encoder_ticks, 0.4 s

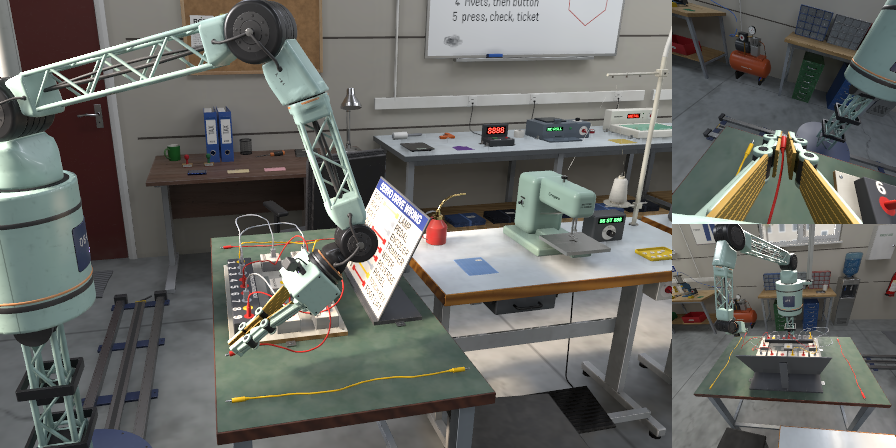R joints 25 71 90 -24 68 -16, 514 -370 899, -77 -5 -63, -13 99 8, 10. Torso joints 346. Base. Camera 489 -1459 1556, 20 92 -34, 98 -21 0
2337,2856,3071,1778,2820,1865,10,346,0,0,2048

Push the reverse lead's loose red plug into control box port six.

2296,2754,3234,1715,2650,1806,0,346,0,0,2048
